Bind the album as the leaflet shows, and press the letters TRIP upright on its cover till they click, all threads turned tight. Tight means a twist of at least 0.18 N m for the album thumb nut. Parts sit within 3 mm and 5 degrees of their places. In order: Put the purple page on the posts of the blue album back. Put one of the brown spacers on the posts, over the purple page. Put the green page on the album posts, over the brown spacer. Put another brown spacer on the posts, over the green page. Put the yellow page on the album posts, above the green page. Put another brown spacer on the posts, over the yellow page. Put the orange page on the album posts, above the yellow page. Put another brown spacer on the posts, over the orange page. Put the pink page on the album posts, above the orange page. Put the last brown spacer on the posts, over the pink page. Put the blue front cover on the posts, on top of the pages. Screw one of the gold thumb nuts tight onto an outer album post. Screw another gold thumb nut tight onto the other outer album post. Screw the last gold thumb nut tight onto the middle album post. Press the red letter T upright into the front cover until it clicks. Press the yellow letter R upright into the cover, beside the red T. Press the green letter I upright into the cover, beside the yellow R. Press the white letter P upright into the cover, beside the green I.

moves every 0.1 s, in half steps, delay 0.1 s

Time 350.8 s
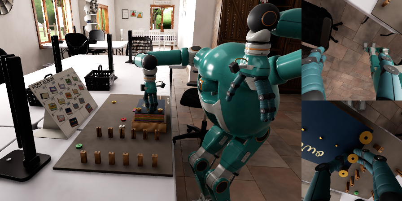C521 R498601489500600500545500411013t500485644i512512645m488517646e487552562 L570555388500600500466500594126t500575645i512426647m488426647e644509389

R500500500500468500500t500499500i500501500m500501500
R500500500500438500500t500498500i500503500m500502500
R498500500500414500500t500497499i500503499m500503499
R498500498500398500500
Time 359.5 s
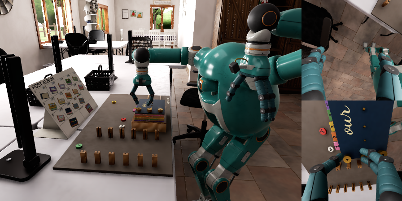C521 R486594497501600499596499473040t500471646i512527647m488529647e487547571 L570555388500600500466500594126t500575645i512426647m488426647e644509389

R434506547500560500500
R432506546500560500500
R434510547500558500500
R437514545500556500500
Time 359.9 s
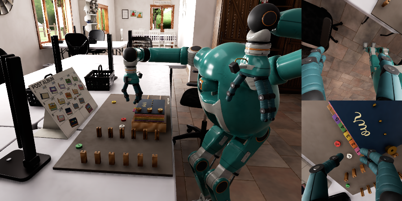C521 R472596507501600498575498434039t500471646i512527647m488528647e488547579 L570555388500600500466500594126t500575645i512426647m488426647e644509389

R444524539500548500500
R457540529500538498500
R471560518500526500500
R486576509500514500500
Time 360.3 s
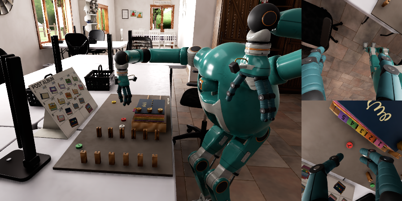C521 R462604513502600498553497415039t500471646i512527647m488528647e489551583 L570555388500600500466500594126t500575645i512426647m488426647e644509389

R495578503
R500566500
R500546500
R500528500
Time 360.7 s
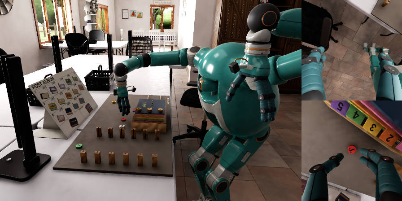C521 R461618514502600498551497414039t500471646i512527647m488528647e490557583 L570555388500600500466500594126t500575645i512426647m488426647e644509389

R500514500
hold
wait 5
R500502500
R500506500
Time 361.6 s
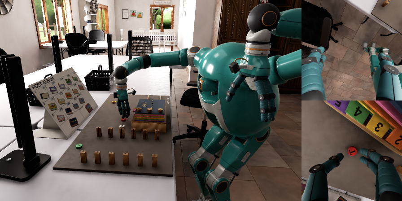C521 R461620514502600498551497414039t500471646i512527647m488528647e490558583 L570555388500600500466500594126t500575645i512426647m488426647e644509389

R502510498
R502510498
R500510500500500502500
R500510500
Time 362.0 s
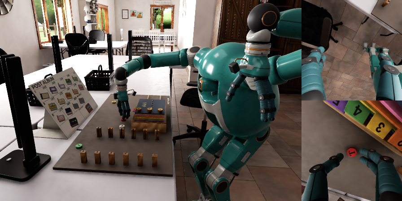C521 R461622514502600498551497414039t500471646i512527647m488528647e490559583 L570555388500600500466500594126t500575645i512426647m488426647e644509389

R500510500
R500510500
R500510500
R500510500
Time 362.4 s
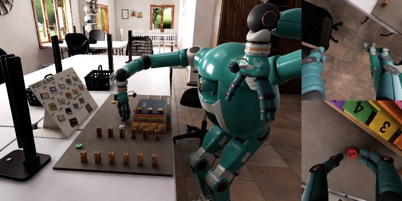C521 R461624514501600498551498414039t500471646i512527647m488528647e491560583 L570555388500600500466500594126t500575645i512426647m488426647e644509389

R500510500
R500510500
R500512500
R500500500
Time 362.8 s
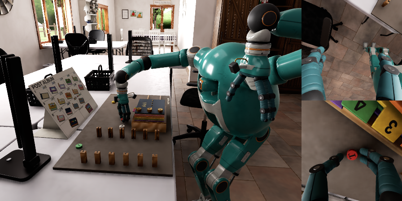C521 R461626514501600498551498414039t500471646i512527647m488528647e491561583 L570555388500600500466500594126t500575645i512426647m488426647e644509389

hold
Rt500501500
Rt500501500
hold
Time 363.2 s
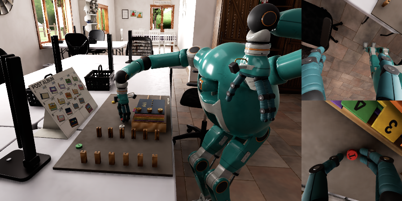C521 R462626514501600498551498414039t500471646i512527647m488528647e491561583 L570555388500600500466500594126t500575645i512426647m488426647e644509389

hold
Rt500504500i500496500m500496500
Rt500506500i500494500m500495500
Rm500495500
Rt500506500i500494500m500495500
Rt500506500i500494500m500495500
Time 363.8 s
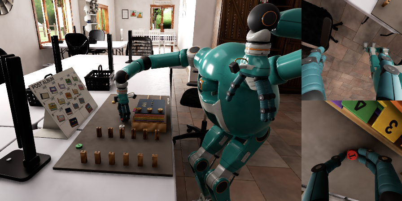C521 R461626514501600498551498414029t500477646i512522647m488523647e491561583 L570555388500600500466500594126t500575645i512426647m488426647e644509389

Rt500506500i500494500m500495500
Rt500503500i500494500m500495500
R500500500t500500499i500499499m500495500
Rt500507498i500494498m500496499
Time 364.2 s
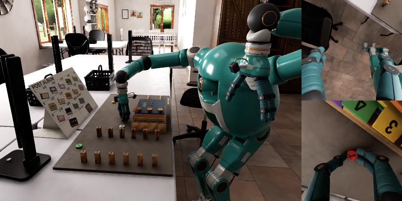C521 R461625514501600498551498414021t500480646i512519648m488518647e491561583 L570555388500600500466500594126t500575645i512426647m488426647e644509389

Rt500521491i500485494m500487495
Rt500532484i500476490m500479491
Rt500526487i500480491m500482492
Rt500524488i500479491
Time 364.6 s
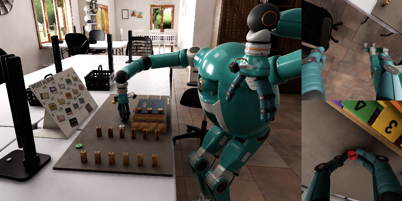C521 R461626514501600498551498414017t500483645i512518647m488517647e491561583 L570555388500600500466500594126t500575645i512426647m488426647e644509389

Rm500481492
hold
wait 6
R500496500
R500492500
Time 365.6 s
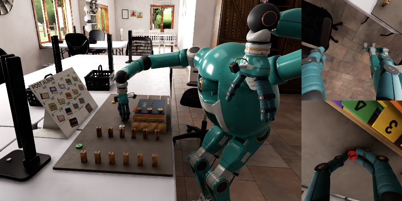C521 R462625514501600498551498414017t500483645i512518647m488517647e491561583 L570555388500600500466500594126t500575645i512426647m488426647e644509389

R500482500
R500472500
R500458498
R502448498
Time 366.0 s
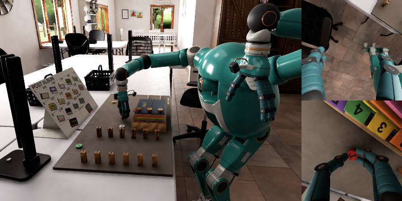C521 R461619514501600498551498414017t500483645i512518647m488517647e490558583 L570555388500600500466500594126t500575645i512426647m488426647e644509389

R509436496500496500500
R516428493502492498500
R529428490502484498500
R540434484500478500500
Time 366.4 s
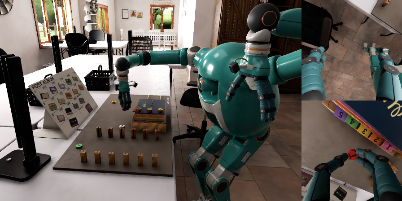C521 R465605512501600498556498417017t500483645i512518647m488517647e489552583 L570555388500600500466500594126t500575645i512426647m488426647e644509389

R556450480500472500500
R570464473500464498500
R583480467500458498500
R590492465500454498500
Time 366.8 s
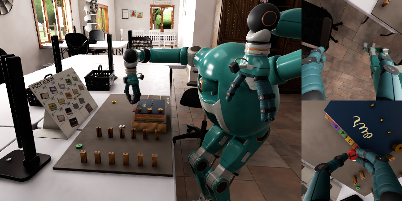C521 R480596507502600499576498435017t500483645i512518647m488517647e489549580 L570555388501600500466500594126t500575645i512426647m488426647e644509389

R587498468500454498500
R580500471500458498500
R565504476500466498500
R547508482500476498500
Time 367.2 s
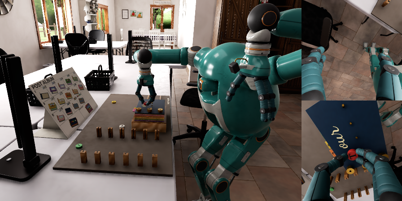C521 R497597500502600500592498461017t500483645i512518647m488517647e487550573 L570555388501600500466500594126t500575645i512426647m488426647e644509389

R526508492500488500500
R511508496500494500500
hold
hold
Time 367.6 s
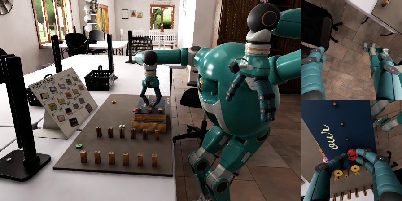C521 R500598499503600500594498467017t500483645i512518647m488517647e487551571 L570555388500600500466500594126t500575645i512426647m488426647e644509389

Rt500523489m500481491
hold
hold
hold
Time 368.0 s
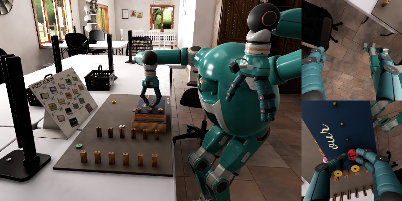C521 R500598499503600500594498466017t500483645i512518647m488517646e487551572 L570555388500600500466500594126t500575645i512426647m488426647e644509389

R500502502498498500500
R499506504496498501500
R499508504496498501500
R500508502
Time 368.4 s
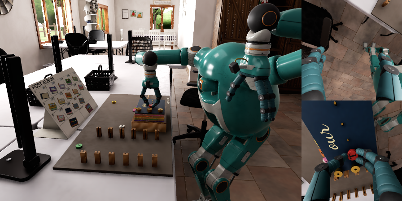C521 R500599500502600498595497468017t500483645i512518647m488517646e488552573 L570555388500600500466500594126t500575645i512426647m488426647e644509389

R500510500
R500510500
R500510500
R500510500
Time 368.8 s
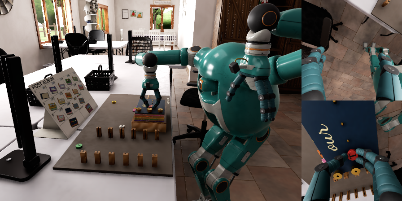C521 R500601500502600498595497468017t500483645i512518647m488517646e488553574 L570555388500600500466500594126t500575645i512426647m488426647e644509389

R500512500
R500514500t500526487i500476490m500479491
R500514500t500529485i500474488m500476489
R500516502t500532483i500471487m500474488
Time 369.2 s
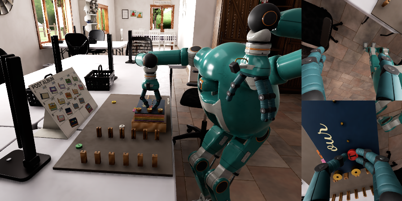C521 R500601500502600498595498468017t500483645i512518647m488517646e488553574 L570555388500600500466500594126t500575645i512426647m488426647e644509389

hold
R500500500t500531483
hold
hold
hold
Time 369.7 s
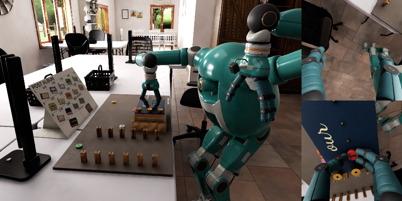C521 R500601499502600498595497468017t500483645i512518647m488517646e488553573 L570556388501600500466500594126t500575645i512426647m488426647e644509389

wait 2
Rt500520491i500482493m500484493
Rt500503499i500497499m500497499
Rt500499500i500501500m500501500
R500502502t500498500i500502500m500502500
Rt500497500i500503500m500503500
Rt500494500i500506500m500506500
Rt500489500i500509499m500509500
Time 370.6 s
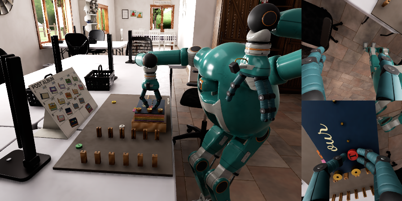C521 R500601500502600498595497468024t500480645i512522647m488521646e488553574 L570555388500600500466500594126t500575645i512426647m488426647e644509389

Rt500488500i500507499
Rt500489501i500503500m500504500
Rt500492501
Rt500494501
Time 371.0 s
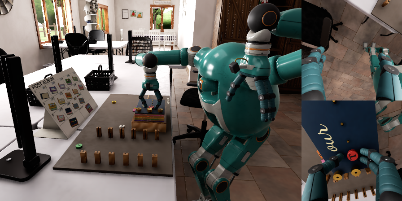C521 R500601500502600498595497468041t500470645i512528647m488528646e488553574 L570555388500600500466500594126t500575645i512426647m488426647e644509389

R500500500t500495501
R500498500
R500492500t500498501
R497484503t500501501
R489476512500502500500t500504500
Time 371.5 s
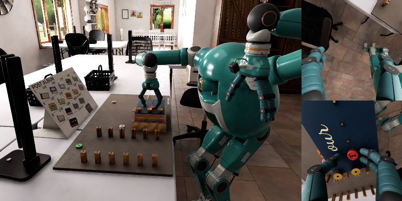C521 R500600500502600498595497468044t500466646i512528647m488528646e488552574 L570555388500600500466500594126t500575645i512426647m488426647e644509389

R477476528500504500500t500505500
R463484547500508500500
R449494564500510500500
R438504576500512500500
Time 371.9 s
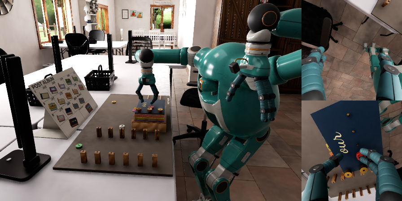C521 R492596509502600498593497463040t500471646i512528647m488528646e490549584 L570555388500600500466500594126t500575645i512426647m488426647e644509389

R434510586500514500500
R431512587500516500500
R431510587500516500500
R432512585502514500500
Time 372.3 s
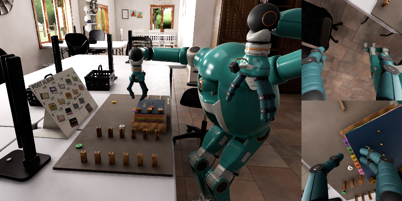C521 R478598528502600497588497453039t500471646i512528647m488528646e496548601 L570555388500600500466500594126t500575645i512426647m488426647e644509389

R432512585502514500500
R431512587500514500500
R431512587500516500500
R432512585502516502500e522486530
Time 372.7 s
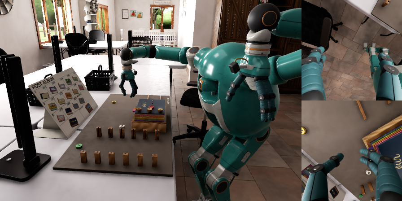C521 R463601547503600497582496443039t500471646i512528647m488528646e502546610 L570555388500600500466500594126t500575645i512426647m488426647e644509389

R432512585502514502500e518488522
R431510587500514500500e510494512
R431514587500514500500
R434520582502514502500
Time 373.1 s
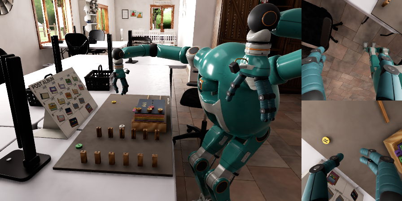C521 R448603565503600497576496435039t500471646i512528647m488528646e505544614 L570555388500600500466500594126t500575645i512426647m488426647e644509389

R441530573502514502500
R451544561502510500500
R465558545502508500500
R477562528
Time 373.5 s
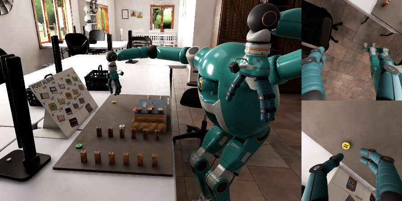C521 R438612579502600498570497429039t500471646i512528647m488528646e503549612 L570555388500600500466500594126t500575645i512426647m488426647e644509389

R488554516
R495534505500502502500
R498516502
R500506500
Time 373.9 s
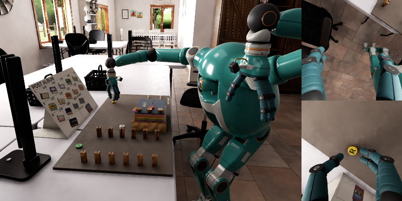C521 R436620581502600497569497428039t500471646i512528647m488528646e503552611 L570555388500600500466500594126t500575645i512426647m488426647e644509389

hold
hold
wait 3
R500502500
R502504500
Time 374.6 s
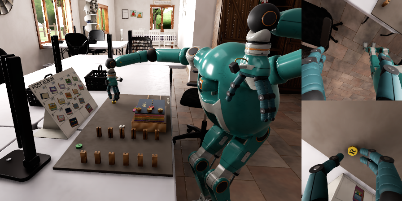C521 R436621581501600497569497428039t500471646i512528647m488528646e503552611 L570555388500600500466500594126t500575645i512426647m488426647e644509389

R504508501502500498500
R504510501
R502510500
R502512500
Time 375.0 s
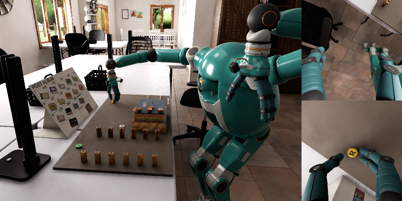C521 R437622581502600499569497428039t500471646i512528647m488528646e503553611 L570555388500600500466500594126t500575645i512426647m488426647e644509389

R500512500
R500512500
R500512500
R500512500
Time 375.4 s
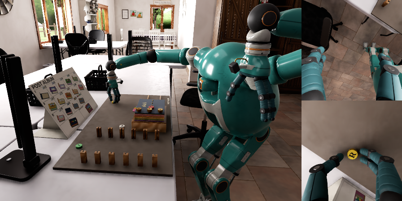C521 R437625581502600498569497428039t500471646i512528647m488528646e503554611 L570555388500600500466500594126t500575645i512426647m488426647e644509389

R500510500
R500500500
hold
R500500500
